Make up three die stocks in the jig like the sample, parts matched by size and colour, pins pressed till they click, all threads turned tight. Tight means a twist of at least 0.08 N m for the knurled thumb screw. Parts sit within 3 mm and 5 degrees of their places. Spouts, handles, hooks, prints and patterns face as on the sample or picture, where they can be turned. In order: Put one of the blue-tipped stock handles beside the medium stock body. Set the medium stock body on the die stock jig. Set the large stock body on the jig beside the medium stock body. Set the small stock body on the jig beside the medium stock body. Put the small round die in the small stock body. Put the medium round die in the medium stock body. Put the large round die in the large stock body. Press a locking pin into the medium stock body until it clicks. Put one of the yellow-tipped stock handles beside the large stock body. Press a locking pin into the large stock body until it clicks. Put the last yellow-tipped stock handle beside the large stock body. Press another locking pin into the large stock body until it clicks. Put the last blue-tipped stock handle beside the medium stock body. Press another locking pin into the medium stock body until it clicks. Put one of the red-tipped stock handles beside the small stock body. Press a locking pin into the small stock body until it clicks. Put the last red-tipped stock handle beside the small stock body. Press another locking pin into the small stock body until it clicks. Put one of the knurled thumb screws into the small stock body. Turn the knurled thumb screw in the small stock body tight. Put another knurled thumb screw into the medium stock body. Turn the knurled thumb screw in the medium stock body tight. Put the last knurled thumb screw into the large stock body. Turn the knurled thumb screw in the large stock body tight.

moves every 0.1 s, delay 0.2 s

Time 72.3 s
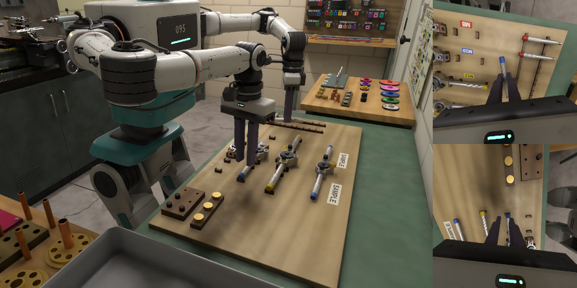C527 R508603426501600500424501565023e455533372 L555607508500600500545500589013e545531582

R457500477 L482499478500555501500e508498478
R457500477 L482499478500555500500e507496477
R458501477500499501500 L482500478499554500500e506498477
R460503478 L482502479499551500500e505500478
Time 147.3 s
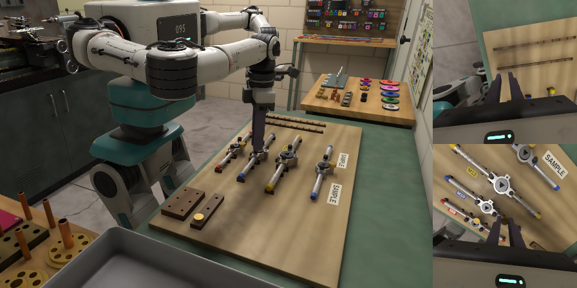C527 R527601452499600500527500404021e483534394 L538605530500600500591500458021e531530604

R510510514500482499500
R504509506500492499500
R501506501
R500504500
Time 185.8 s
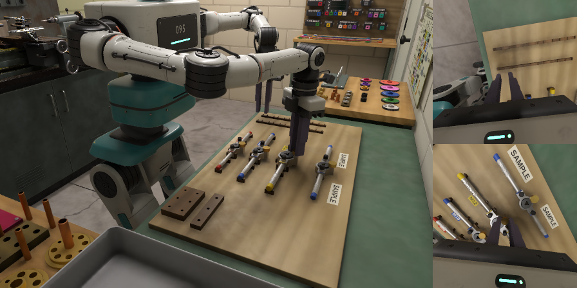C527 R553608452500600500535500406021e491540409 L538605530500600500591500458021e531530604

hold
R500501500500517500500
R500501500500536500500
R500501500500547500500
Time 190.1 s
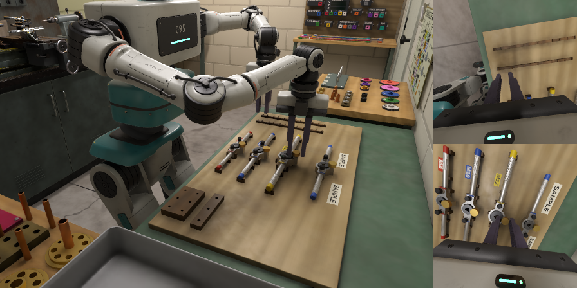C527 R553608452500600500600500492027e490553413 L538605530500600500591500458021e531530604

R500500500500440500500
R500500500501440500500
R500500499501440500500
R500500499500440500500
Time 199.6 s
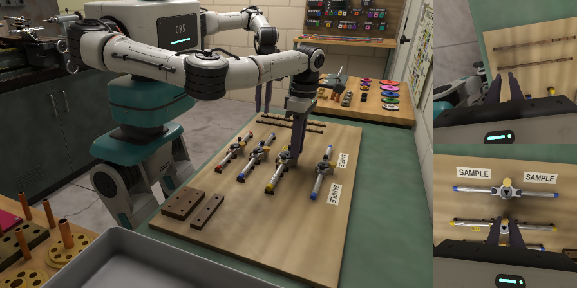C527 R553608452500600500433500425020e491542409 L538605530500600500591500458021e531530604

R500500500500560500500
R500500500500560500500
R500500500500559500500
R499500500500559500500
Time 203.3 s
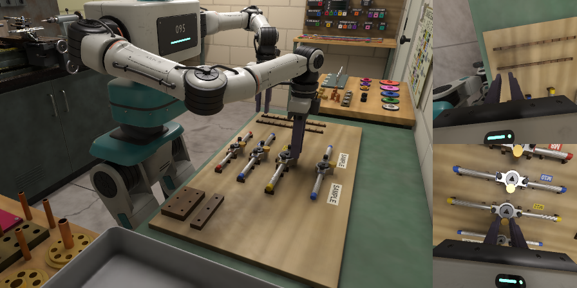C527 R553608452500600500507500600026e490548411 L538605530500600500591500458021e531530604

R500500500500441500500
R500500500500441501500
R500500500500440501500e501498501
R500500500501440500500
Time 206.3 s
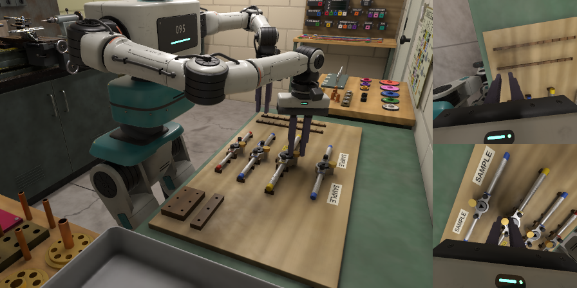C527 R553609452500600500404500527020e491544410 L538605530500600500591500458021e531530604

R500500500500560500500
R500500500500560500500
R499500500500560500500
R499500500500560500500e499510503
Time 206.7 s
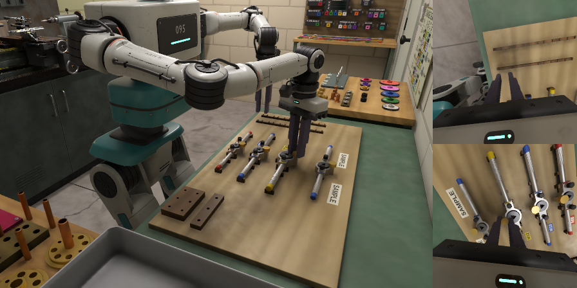C527 R553609452500600500473500596020e491547410 L538605530500600500591500458021e531530604

R500500500500559500500
R500500500500559500500
R500500500500560500500
R500500501500560500500
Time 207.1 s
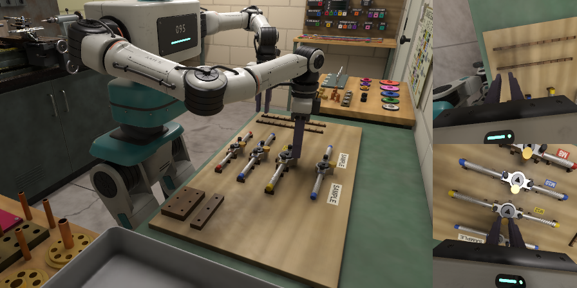C527 R553609452500600500548500587020e490550411 L538605530500600500591500458021e531530604

R500500501500560500500
R500500501500560500500
R500500500500558500500
R499500500500553500500
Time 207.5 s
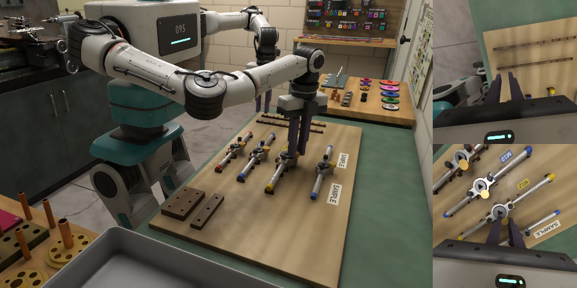C527 R553609452500600500600500505020e490553413 L538605530500600500591500458021e531530604

R499500500500546500510
R500500500500531500506
R500500500500516500500
R500500500500506500500
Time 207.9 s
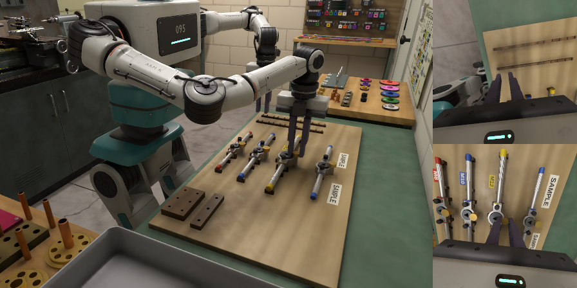C527 R553609452500600500584500445022e490555414 L538605530500600500591500458021e531530604

hold
hold
hold
hold
R500500500500481500500
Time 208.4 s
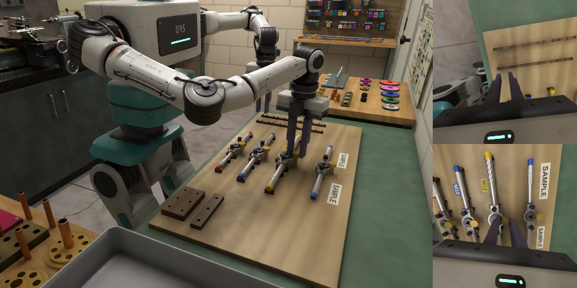C527 R553609452500600500579500438026e490556414 L538605530500600500591500458021e531530604

R500500500500462500500
R500500500500450500500
R500500500500444500500e501495498
R500500499500441500500
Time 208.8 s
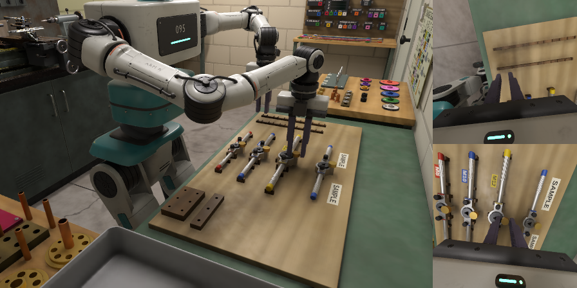C527 R553609452500600500600500492026e490553413 L538605530500600500591500458021e531530604

R500500499500440500500
R500500500500440500500
R500500501500440500500
R500500500500440500500
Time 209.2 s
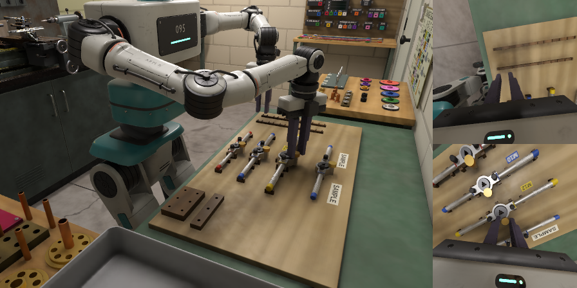C527 R553609452500600500568500573026e490550412 L538605530500600500591500458021e531530604

R500500500500440500500
R500500500500441500500
R500500500500441500500
R500500500500440500500
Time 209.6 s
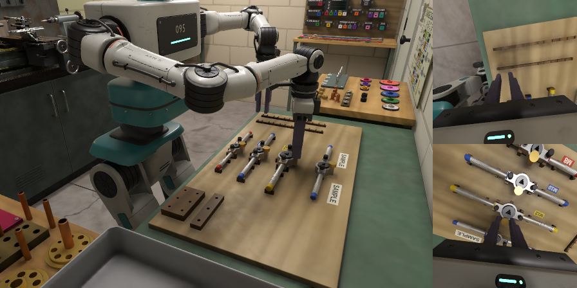C527 R553609452500600500497500600026e491547410 L538605530500600500591500458021e531530604

R500500500500440501500e499498499
R500500500500441501500
R500500500501441500500
R500499500501440500500
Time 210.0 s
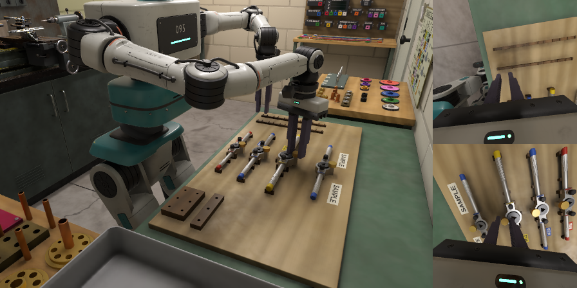C527 R553609452500600500420500560026e491545410 L538605530500600500591500458021e531530604

R500500499500440500500
R500500500500440500500
R500500500500440500500
R500500500500441500500
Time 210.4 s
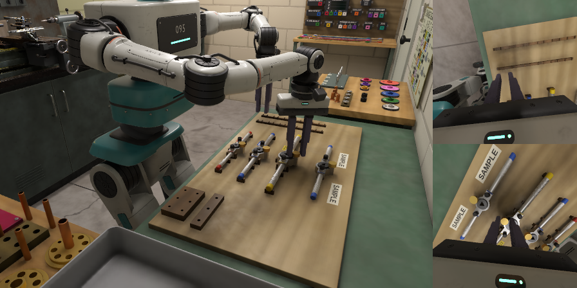C527 R553609452500600500403500474026e491543409 L538605530500600500591500458021e531530604

R500500500500441500500
R500500500500440500500
R500500501500441500500
R500500500500447500500
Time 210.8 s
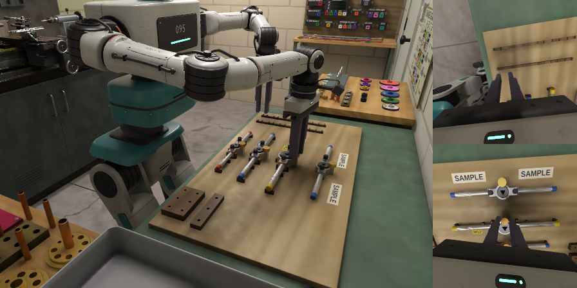C527 R553609452500600500460500408026e491541409 L538605530500600500591500458021e531530604

R500500500499455500474
R500500500499469500500
R500500501500484500500
R500500500500494500500
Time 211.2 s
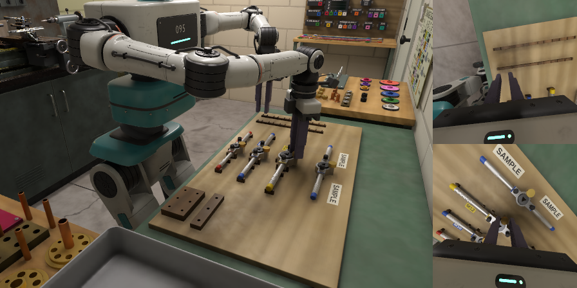C527 R553609452500600500525500403026e491540409 L538605530500600500591500458021e531530604

hold
hold
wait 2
R500500500500518500500
R500500500500538500500e500505501
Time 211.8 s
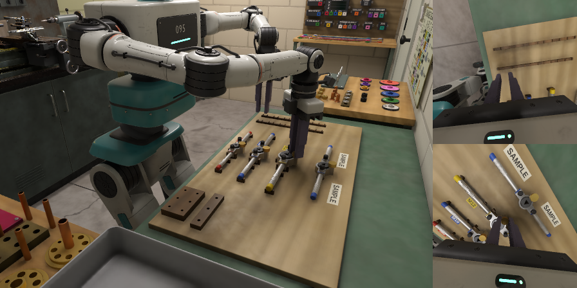C527 R553609452500600500530500405020e491540409 L538605530500600500591500458021e531530604

R500500500500550500500
R500500500500556500500
R500500500500559500500
R500500500500560500500
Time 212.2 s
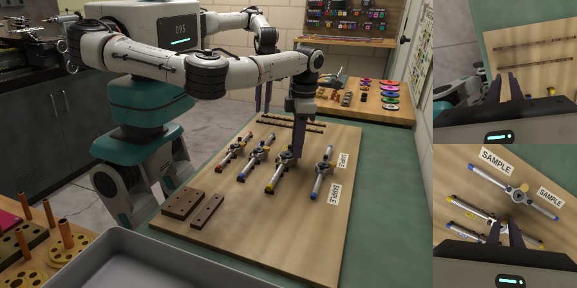C527 R553609452500600500473500404020e491541409 L538605530500600500591500458021e531530604

R500500500500559500500
R500500500500559500500
R500500499500560499500
R500500499500560499500e499508500
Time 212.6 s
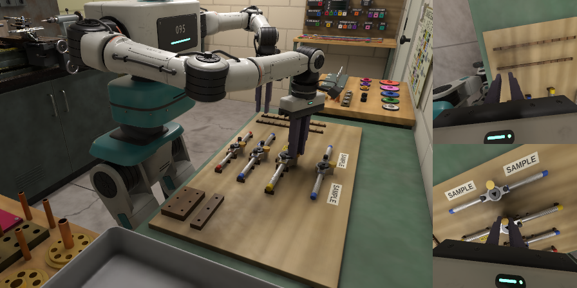C527 R553609452500600500408500461020e491542410 L538605530500600500591500458021e531530604

R500500500500559500500
R500500500500559500500
R500500500500559500500
R499500500500559500500
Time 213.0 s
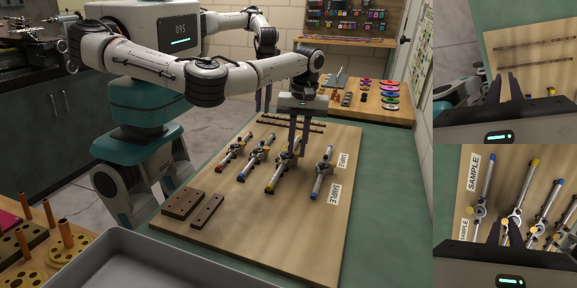C527 R553609452500600500412500547020e491545410 L538605530500600500591500458021e531530604

R499500500500560500500
R499500500500560500500
R499500500500559500500
R499500500500559500500
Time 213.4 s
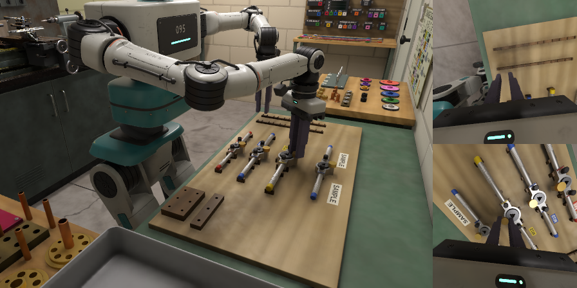C527 R553609452500600500493500600020e491547410 L538605530500600500591500458021e531530604

R499500500500559500500e499511504
R499500500500559501500
R499500501500559501500
R499500501500559500500
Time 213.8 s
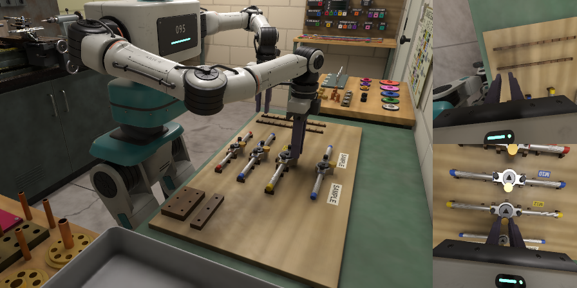C527 R553609452500600500573500568020e490551412 L538605530500600500591500458021e531530604

R500500501500553500500
R500500500500546500500
R500500499500534500500
R499500500500521500500
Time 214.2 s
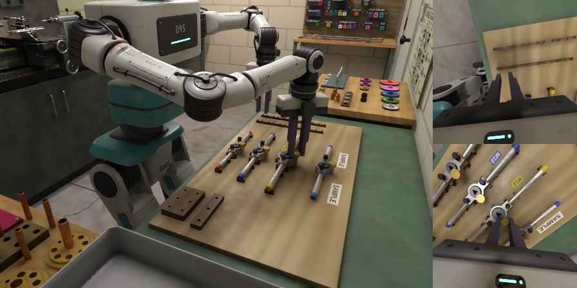C527 R553609452500600500600500504021e490554413 L538605530500600500591500458021e531530604

R499500500500510501500
hold
R499500500500501500500
hold
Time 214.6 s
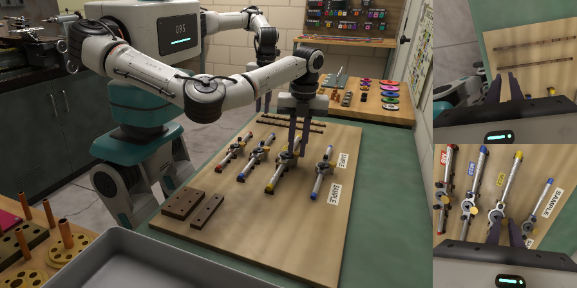C527 R553609452500600500598500478020e490554413 L538605530500600500591500458021e531530604

hold
R499499500500501501510
R499498500500501501506
hold
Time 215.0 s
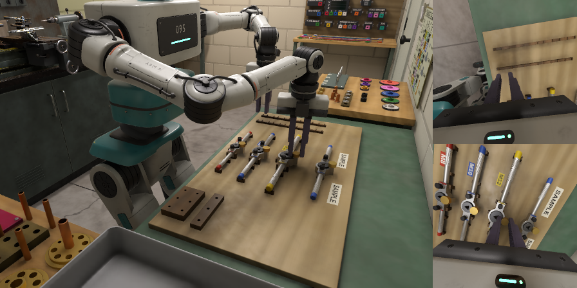C527 R553609452500600500597500477021e490554413 L538605530500600500591500458021e531530604

hold
hold
R501500500
hold
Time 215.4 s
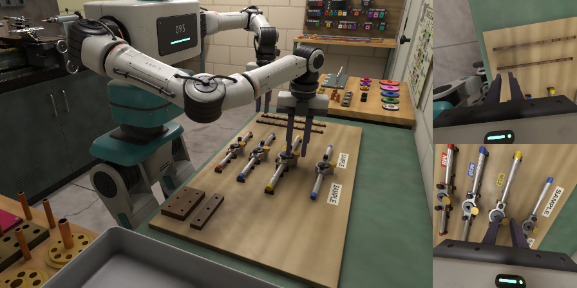C527 R553608452500600500597500477031e490554413 L538605530500600500591500458021e531530604

hold
hold
hold
R500492500
R499484500500499500534
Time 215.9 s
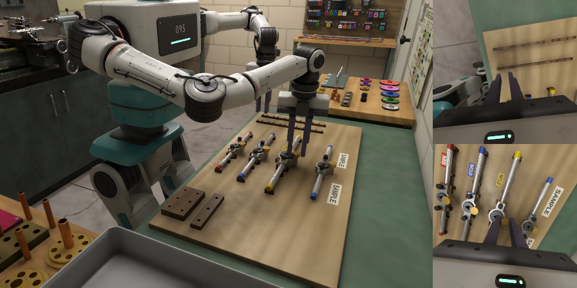C527 R553608452500600500597500477027e490554413 L538605530500600500591500458021e531530604

R494476499500496500500e501485492
R487473497500492500500e498476482
R475470495500485500500e492470471
R463470493500478500500e485468464
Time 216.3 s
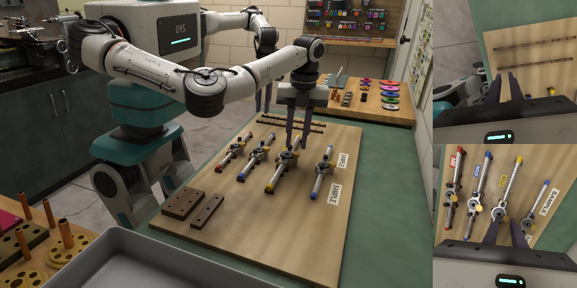C527 R549597451500600500599500486060e490547409 L538605530500600500591500458021e531530604

R453470491500472500500e479462461
R447471490500468501500e474460461
R444473490500466502500e471468466
R443476490500466502500e469479469
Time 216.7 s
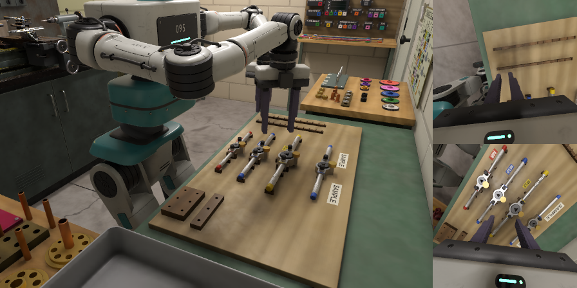C527 R531586447501600499597499522061e481532393 L538605530500600500591500458021e531530604

R444482490500466501500e468481473
R445488490500466501500e467487475
R445495490500467502500e468497478
R449499491500469502500e469502480
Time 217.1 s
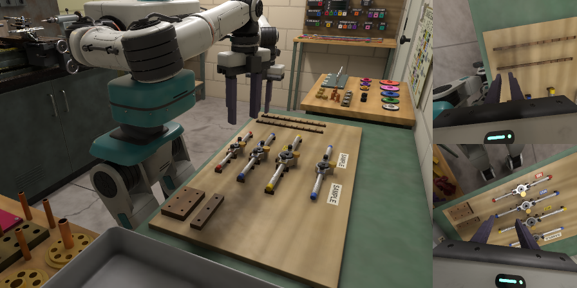C527 R507578443502600499574499567061e467523380 L538605530500600500591500458021e531530604

R458502493501474502500
R469505495500481501500
R482506497500489501500
R493506499500495501500
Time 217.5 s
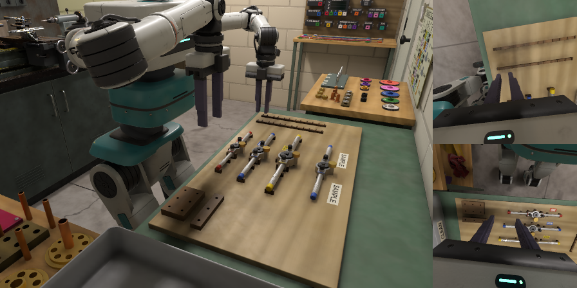C527 R489579439501600500544500590061e456525373 L538605530500600500591500458021e531530604

R498505499500498501500
hold
R500501500
hold
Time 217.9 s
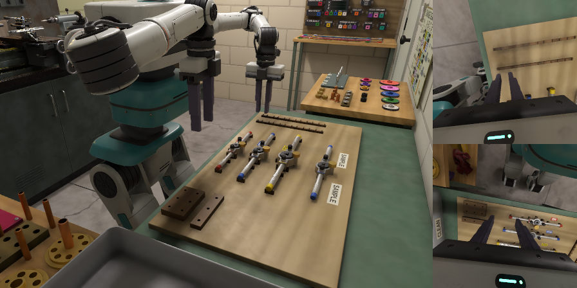C527 R487580438500600500539500592061e454526372 L538605530500600500591500458021e531530604

hold
hold
hold
hold
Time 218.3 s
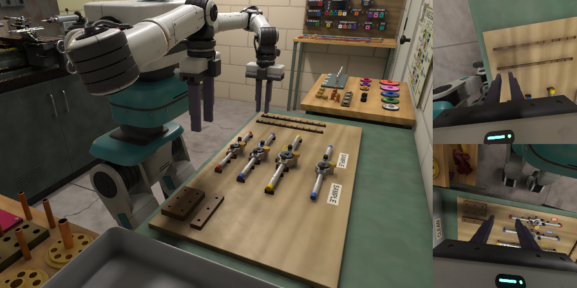C527 R487581439500600500539500592061e455526372 L538605530500600500591500458021e531530604

hold
hold
hold
hold
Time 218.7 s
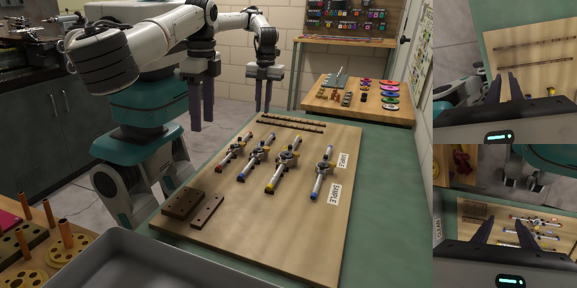C527 R487581439500600500539500592061e455526372 L538605530500600500591500458021e531530604

done
